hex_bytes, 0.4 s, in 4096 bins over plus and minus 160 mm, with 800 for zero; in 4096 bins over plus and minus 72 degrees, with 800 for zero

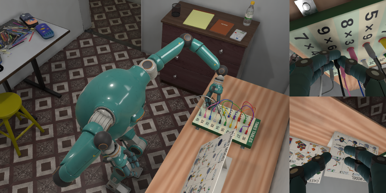R -41 1113 636, 50 86 -4, -1 4 100, 22, tips 0 -20 145, 12 19 146, -12 19 146. L 436 1378 1252, -24 83 -51, 69 -22 -69, 0, tips 0 8 143, 12 -3 144, -12 -14 147. Base. Camera 2193, 0 72 69, 100 0 0

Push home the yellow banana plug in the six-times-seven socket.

800800800800800800D238008008008008008008008008008317EB728800800800D6C80088881080075D8228007D7801800800800
